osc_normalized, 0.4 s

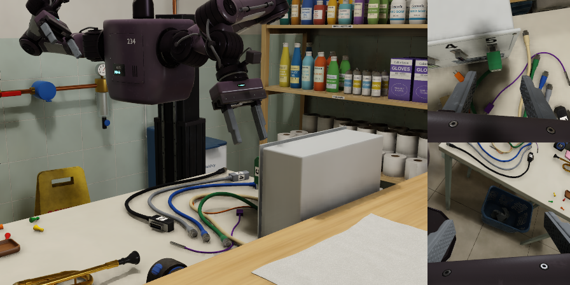R 299 -88 368, 8 76 -65, 88 25 40, 110. L 378 671 202, 14 45 -88, 93 -37 -4, 54. Camera 1239 1286 428, -75 -62 -22, -64 77 0

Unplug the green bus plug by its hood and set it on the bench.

[0.001, -0.002, 0.000, 0.000, 0.000, 0.000, -1.00, 0.008, 0.049, -0.068, -0.011, -0.064, 0.318, 0.09]
